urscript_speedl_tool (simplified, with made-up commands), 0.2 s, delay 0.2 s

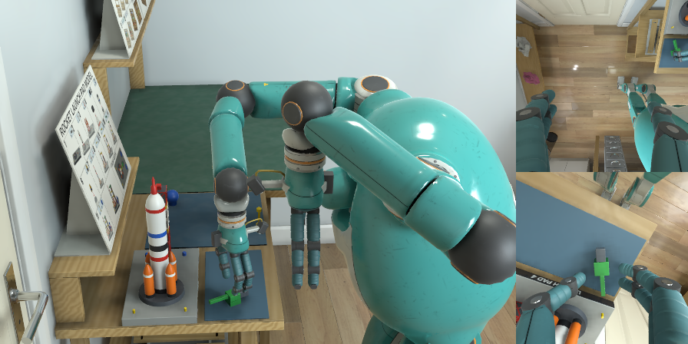R -56 877 1241, 0 100 0, 49 0 -87, 46, tips 0 -32 145, 12 31 147, -12 31 147. L 67 572 887, 0 100 0, -1 0 100, 126, tips 0 75 145, 12 -74 147, -12 -74 147. Base. Camera 941, 0 44 90, 100 0 0

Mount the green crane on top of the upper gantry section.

right: speedl(in_tool([0.000, 0.001, 0.015, 0.00, 0.00, 0.00]), a=5)
right: rq_move(167)
right: set_thumb([0.000, 0.021, 0.000])
right: set_index([0.000, -0.022, 0.002])
right: set_middle([0.000, -0.021, 0.004])
left: speedl(in_tool([0.000, 0.000, 0.000, 0.00, 0.00, 0.00]), a=5)
left: rq_move(0)
left: set_thumb([0.000, 0.000, 0.000])
left: set_index([0.000, 0.000, 0.000])
left: set_middle([0.000, 0.000, 0.000])
set_base([0.000, 0.000, 0.00])
